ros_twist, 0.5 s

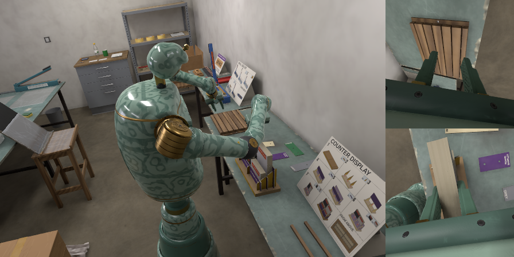R 468 157 220, 0 42 -91, 100 0 0, 26. L 375 524 209, 30 25 -92, -93 26 -24, 40. Base. Camera 25 -987 933, 9 87 -48, 98 -18 -13

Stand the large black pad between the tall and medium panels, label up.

right_twist: {linear: {x: -0.001, y: 0.000, z: -0.088}, angular: {x: 0.00, y: 0.00, z: 0.00}}
right_gripper: {position: 0.022}
left_twist: {linear: {x: 0.000, y: 0.000, z: 0.000}, angular: {x: 0.00, y: 0.00, z: 0.00}}
left_gripper: {position: 0.040}
cmd_vel: {linear: {x: 0.000, y: 0.000}, angular: {z: 0.000}}
